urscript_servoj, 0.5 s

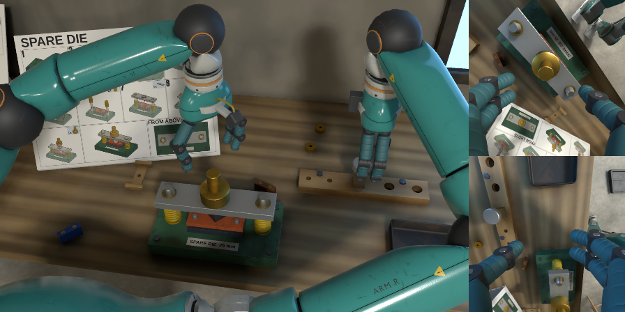R joints -1 108 57 96 -69 115 34, 380 -463 225, 0 0 -100, -98 19 0, 55, tips 0 -37 145, 12 35 146, -12 35 146. L joints 144 8 -66 54 -72 106 -151, 406 -196 228, -1 0 -100, -60 80 1, 75, tips 0 47 145, 12 -46 147, -12 -46 147. Torso joints 384. Base. Camera -231 -252 844, 71 1 -70, -1 -100 -3
servoj([-0.0150, 1.8843, 0.9928, 1.6764, -1.2011, 2.0142, 0.5949]) # right
rq_move(144) # right
set_thumb([0.000, -0.037, 0.145]) # right
set_index([0.012, 0.035, 0.146]) # right
set_middle([-0.012, 0.035, 0.146]) # right
servoj([2.5188, 0.1418, -1.1464, 0.9468, -1.2649, 1.8493, -2.6334]) # left
rq_move(103) # left
set_thumb([0.000, 0.047, 0.145]) # left
set_index([0.012, -0.046, 0.147]) # left
set_middle([-0.012, -0.046, 0.147]) # left
set_torso([0.384])
set_base([0.000, 0.000, 0.0000])

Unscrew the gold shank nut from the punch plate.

servoj([-0.0144, 1.8843, 0.9925, 1.6769, -1.2009, 2.0139, 0.5960]) # right
rq_move(143) # right
set_index([0.012, 0.036, 0.146]) # right
set_middle([-0.012, 0.036, 0.146]) # right
servoj([2.4621, 0.1513, -1.1690, 1.0364, -1.2917, 1.7887, -2.5639]) # left
rq_move(125) # left
set_thumb([0.000, 0.042, 0.145]) # left
set_index([0.012, -0.041, 0.147]) # left
set_middle([-0.012, -0.041, 0.147]) # left
set_base([0.000, 0.000, 0.0001])
